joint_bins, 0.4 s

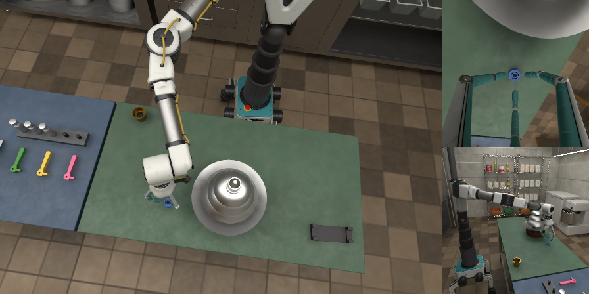R joints 83 38 -101 55 90 -67 35, 743 -421 71, 12 -3 -99, 95 -28 12, 49, tips 0 -31 199, 27 16 199, -27 15 199. Torso joints 379. Base. Camera 914 -261 1105, -35 3 -93, -3 100 5

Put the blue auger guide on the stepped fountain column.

127 124 129 119 130 126 123 72 128 128 128 128 128 128 128 128 128 128 128 128 128
